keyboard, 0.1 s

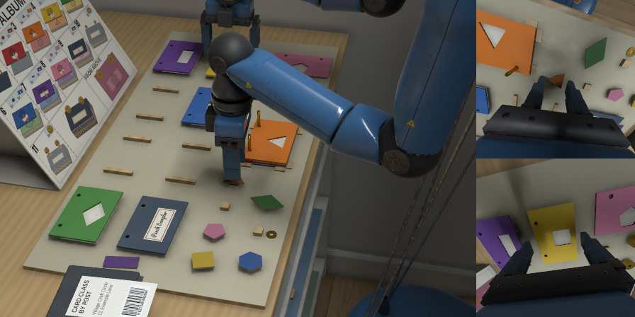R -37 867 1516, 0 100 0, 97 0 -24, 94. L -27 870 1112, 0 100 0, -15 0 -99, 41. Base. Camera 918, -1 61 79, 100 2 0

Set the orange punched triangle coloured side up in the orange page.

L> f2 w1
